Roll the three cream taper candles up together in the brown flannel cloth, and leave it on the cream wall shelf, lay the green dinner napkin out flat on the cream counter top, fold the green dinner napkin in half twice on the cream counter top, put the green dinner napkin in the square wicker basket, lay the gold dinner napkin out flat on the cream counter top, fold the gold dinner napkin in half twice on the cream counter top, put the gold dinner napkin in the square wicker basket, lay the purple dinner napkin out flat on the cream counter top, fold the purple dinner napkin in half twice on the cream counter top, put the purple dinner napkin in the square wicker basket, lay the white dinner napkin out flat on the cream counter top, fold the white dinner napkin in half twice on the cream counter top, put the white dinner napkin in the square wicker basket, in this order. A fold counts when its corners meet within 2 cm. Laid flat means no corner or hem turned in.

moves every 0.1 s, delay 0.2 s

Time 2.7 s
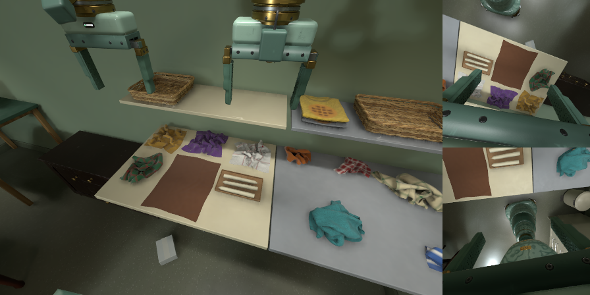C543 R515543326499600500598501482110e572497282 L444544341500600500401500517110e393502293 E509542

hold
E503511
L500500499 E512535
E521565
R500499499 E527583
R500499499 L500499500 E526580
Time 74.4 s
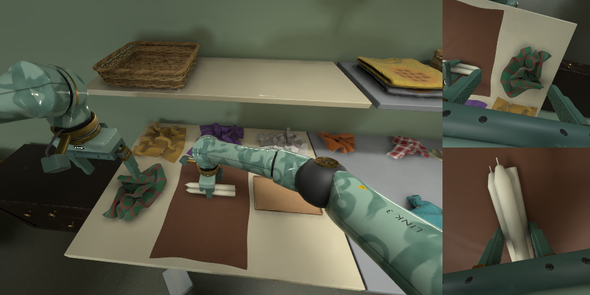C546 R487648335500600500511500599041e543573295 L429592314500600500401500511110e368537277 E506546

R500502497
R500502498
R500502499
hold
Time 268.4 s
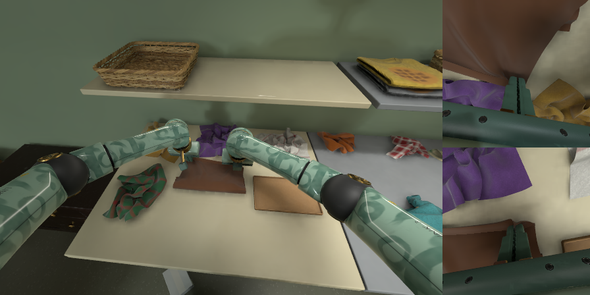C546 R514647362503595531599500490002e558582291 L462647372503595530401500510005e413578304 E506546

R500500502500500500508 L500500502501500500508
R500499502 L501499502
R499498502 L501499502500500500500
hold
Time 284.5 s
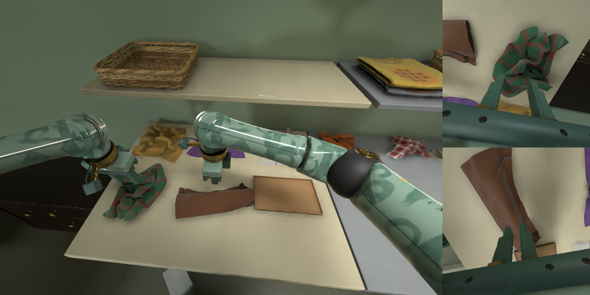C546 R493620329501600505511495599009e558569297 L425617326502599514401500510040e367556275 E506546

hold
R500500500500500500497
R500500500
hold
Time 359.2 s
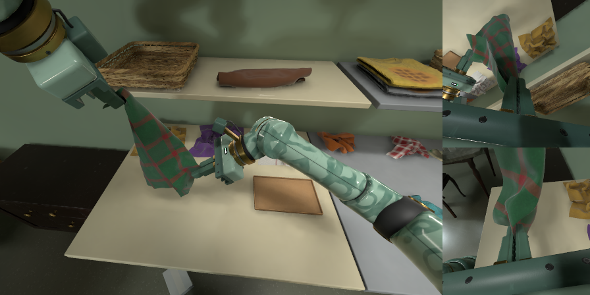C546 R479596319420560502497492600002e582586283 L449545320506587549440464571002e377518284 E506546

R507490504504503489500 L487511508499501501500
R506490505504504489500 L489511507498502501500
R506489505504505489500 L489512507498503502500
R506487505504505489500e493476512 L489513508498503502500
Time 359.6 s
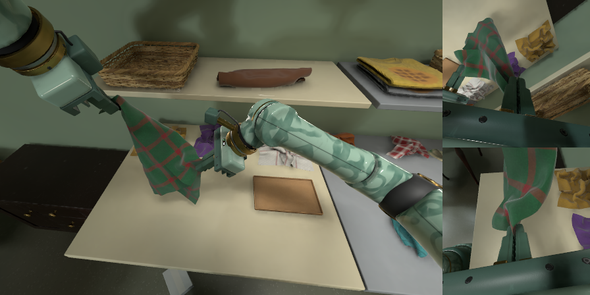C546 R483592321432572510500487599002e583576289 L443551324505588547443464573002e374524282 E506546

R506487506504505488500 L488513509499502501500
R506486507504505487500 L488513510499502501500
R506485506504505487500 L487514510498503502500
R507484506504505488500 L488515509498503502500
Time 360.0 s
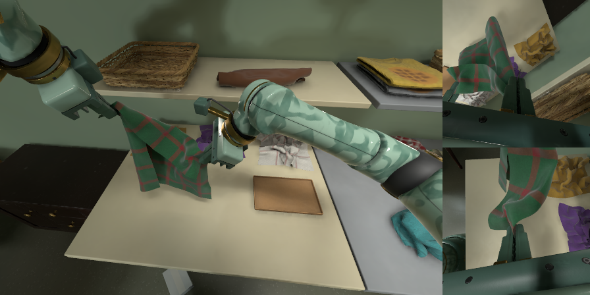C546 R485587324446582519504481598002e580565294 L438557327505589544447465577002e371529280 E506546

R507485507504505488500 L488515509499503502500
R506485507504505488500 L489514509499503502500
R506485506504505488500 L489513509498503501500
R506486505504504489500 L490512508498503501500
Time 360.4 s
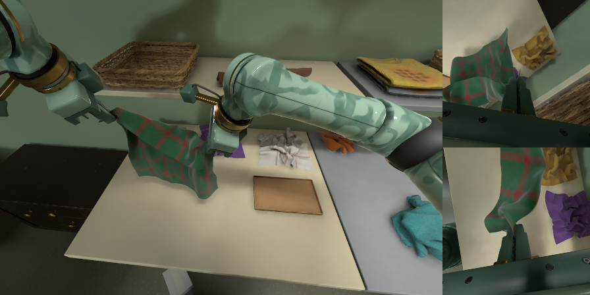C546 R488581327463589527508474596002e576551299 L433563332504591542451465580002e369534278 E506546

R505488505504504489500 L491511507499503501500
R505489505504504490500 L493509506499502501500
R504491503503504491500 L494507505499502501500
R503494502503504492500 L496505503499502502500
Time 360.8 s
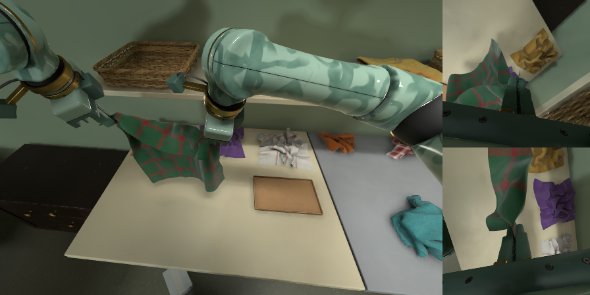C546 R490575329481592533509468594002e571538300 L429569336504592539456467583002e367537277 E506546

R503496502503503493500 L498503501
R502497501 L499501500
hold
hold
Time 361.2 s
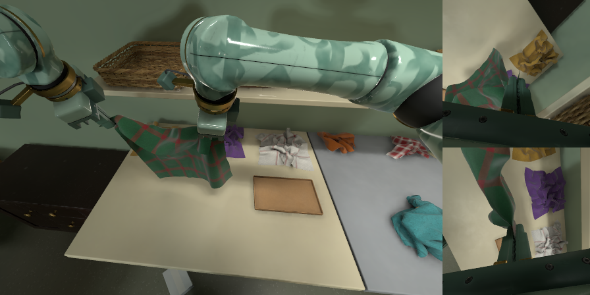C546 R492572331494592538510463592002e566530300 L427572337503593537458467585002e367538277 E506546

L500499500500501500500
hold
hold
hold
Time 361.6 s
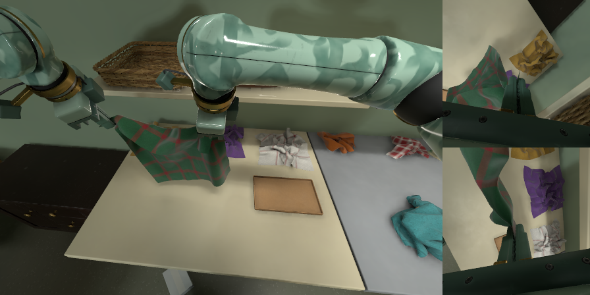C546 R492572331495592538510462592002e565530300 L426572337504593538459467585002e367538277 E506546

L501500499
hold
hold
hold
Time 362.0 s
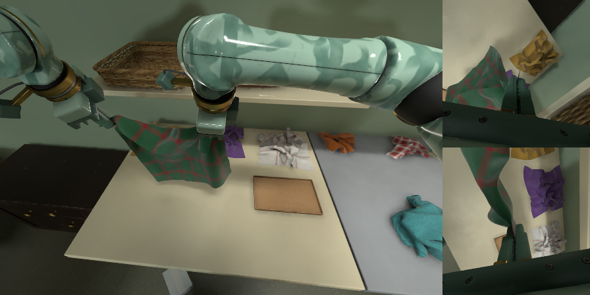C546 R492572331495592538510462592002e565530300 L426572337504593537459467585002e367538277 E506546

hold
hold
hold
hold
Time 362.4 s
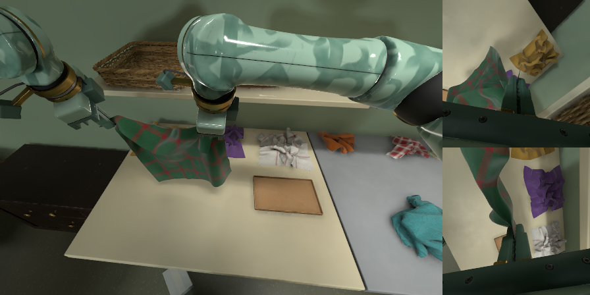C546 R492572331495592538510462592002e565530300 L427572337504593537459467585002e367538277 E506546

hold
hold
hold
hold
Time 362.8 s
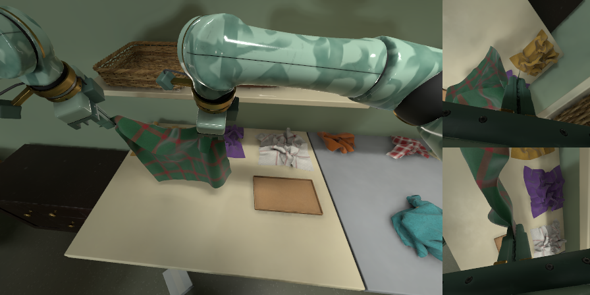C546 R492572331495592538510462592002e565530300 L427572337504593537459467585002e367538277 E506546

hold
hold
R501500502501500499500 L500499502501500500500
R502500505502501499500 L500500506502500500500
R502501510503501499500 L500501510503500500500
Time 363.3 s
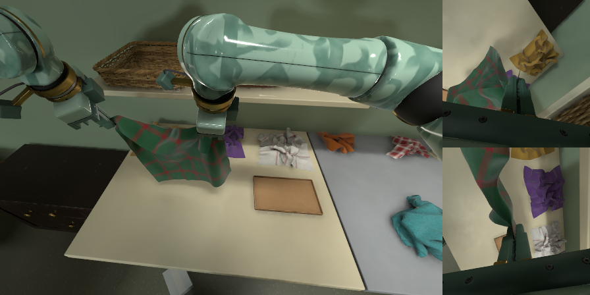C546 R492572331495592538510462592002e565530300 L427572337504593537459467585002e367538277 E506546

R503501514504501498500 L501501514503500499500
R505502516504501498500e499506501 L501502517504500499500
R505502518504501498500e500508501 L501503519505500500500
R505503520505501498500e499508501 L501503520505500500500
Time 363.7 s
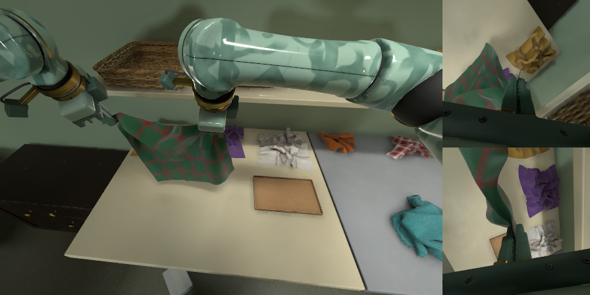C546 R493572335498591542510459591002e565530300 L427572342504591541459465584002e368539278 E506546

R505504519505501498500e499507501 L501503519505500499500
R504504517505501498500e499507501 L501503517505500499500
R504504515505501497500e497507501 L500503516505500500500
R503504511504501497500 L500504512504500500500
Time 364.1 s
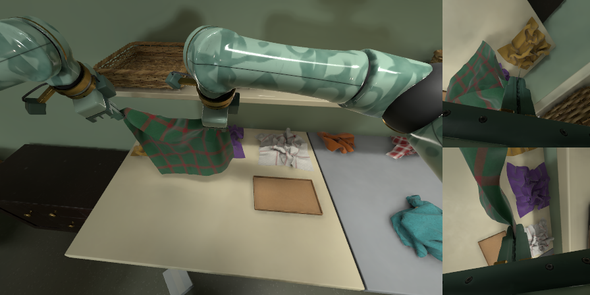C546 R495574343501588547510453588002e564534301 L427574350505588547459459581002e370540280 E506546

R502505507503501498500 L500505507504500499500
R501506502 L501506501502500499500
R500508497499500500500 L500508497499500500500
R500510494498500500500 L499510495497500501500
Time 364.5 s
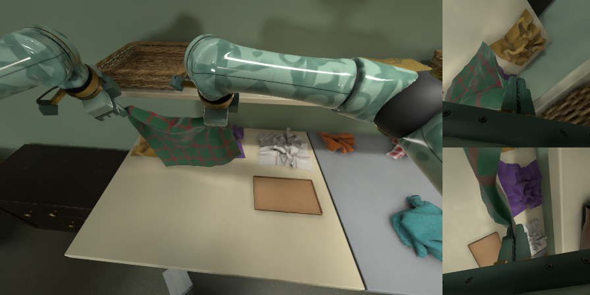C546 R497576349505585552509448585002e563536301 L427576356505585552458455579002e370542281 E506546

R500512493497500500500 L499512493497500501500
R500513491497500501500 L499513491497500500500
R500514490497500501500 L499514490497500500500
R499515489497500500500 L500515489497500500500
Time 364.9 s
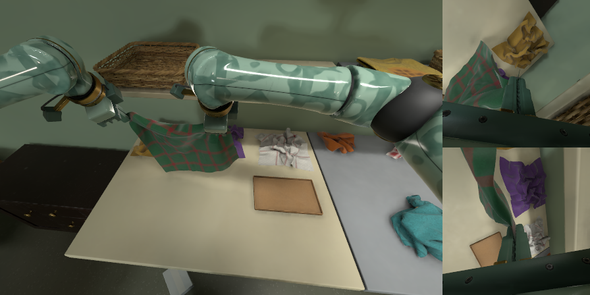C546 R497581347506587549509450586002e563538301 L427581354505587549459457580002e370543281 E506546

R499515488497500500500 L500516489497500500500
R499515488497500500500 L499516488497500500500
R499516487496500500500 L499516486496500501500
R499518484495500501500 L498518484495500501500
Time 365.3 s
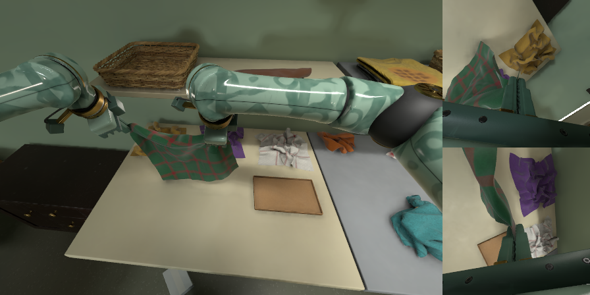C546 R496587342505589546509454588002e564541302 L427587350505589545458460582002e369545279 E506546

R499519482495500501500 L499519483495500500500
R498520481495500500500 L499520481495500500500
R498520480495500500500 L498520480495500501500
R498520478495500501500 L498521479495500501500
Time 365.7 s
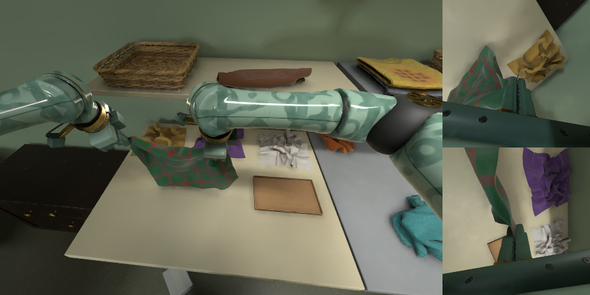C546 R496595336504592540510460591002e564545301 L426595343504592540459466584002e367547277 E506546

R499520478495500501500 L498521478495500500500
R499521478495500500500 L498520478495500500500
R498519478495500500500 L498519478495500500500
R498519477495500501500 L498519478495500501500
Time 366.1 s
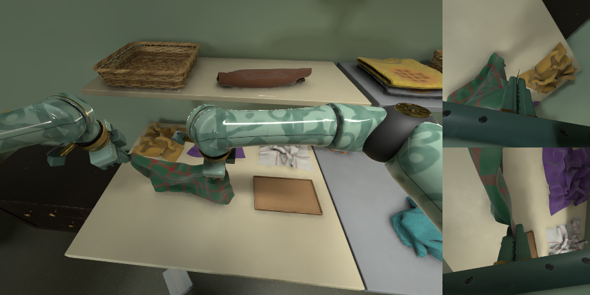C546 R495604327503594533510467594002e564549301 L425604334503594533459471587002e366548273 E506546

R498518478495500501500e500515498 L498518478495500501500
R498517477495500500500 L498518477495500500500
R498517476495500500500 L498518476495500500500
R498518473495500501500 L497518474495500501500
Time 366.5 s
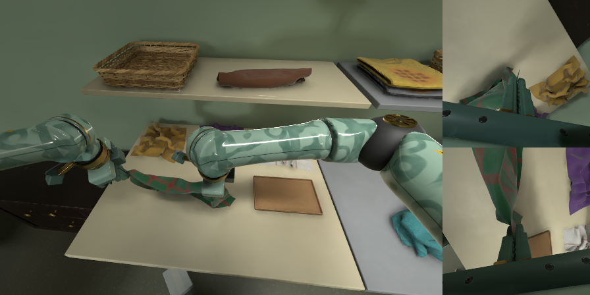C546 R494613318503596526511473596002e564555301 L424613325502596526459477588002e364550270 E506546

R498518472494500501500 L498519472495500501500
R498519471494500500500 L498519471495500500500
R497518471494500500500 L497518471494500500500
R497517472495499501500 L497517472494500500500
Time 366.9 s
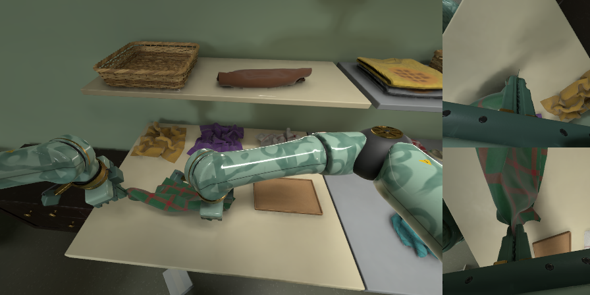C546 R493621307502598519511481598002e563559300 L423621314502598519459483590002e363551266 E506546

R498515473495500501500 L498516474495500501500
R499513477495500500500e498514496 L499513477495500501500
R499511481495500500500 L498511480496500500500
R499508486496500501500 L498508486496500500500
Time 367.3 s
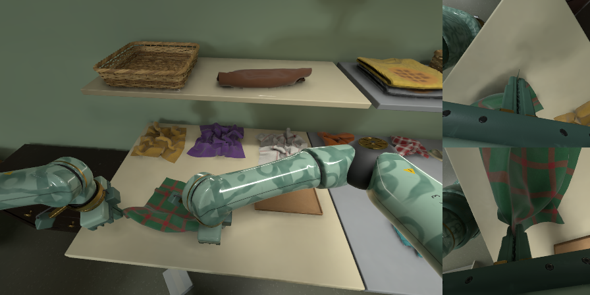C546 R491628295501599512511488599002e561565299 L421628302501599511459490591002e361552262 E506546

R499504490497500501500 L499505491
R500502495 L500502495498500500500
hold
hold
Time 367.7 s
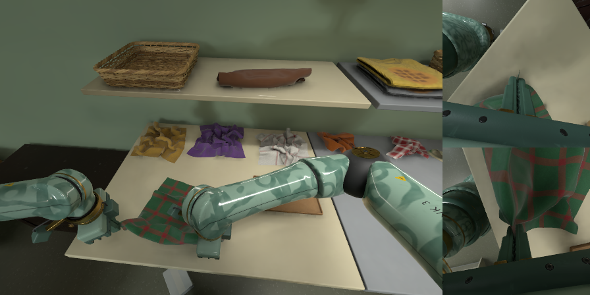C546 R491632288500600506511494599002e561569297 L421632296501600506459495591002e361552261 E506546

hold
hold
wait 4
R500502500499500500500 L500502499
R500504500497500500500 L500505499499499500500
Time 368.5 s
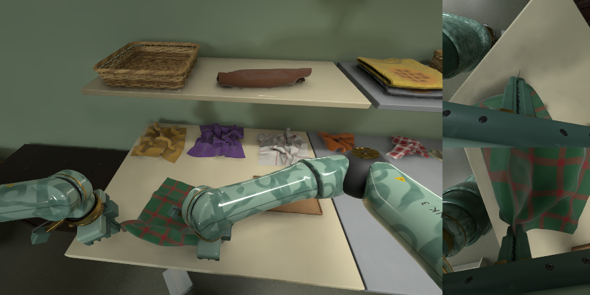C546 R491632288500600505511495599002e561569297 L421632295501600505459496591002e361552261 E506546

R500508501496500500500 L500509498499498500500
R501511501496500500500 L500512497499498500500
R501514502495500501500 L500514496499498500500
R501515502495500501500 L500516495499498500500
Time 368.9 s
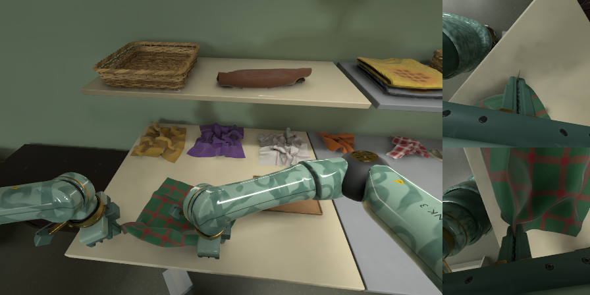C546 R491635288500600501511499599002e561571297 L421635295501600504458497590002e361553262 E506546

R501516502495500501500 L500517495499498500500
R501516502495500501500 L500517495499498501500
R501514502495500500500 L500515496499497500500
R501512502496500500500 L500513496499497500500
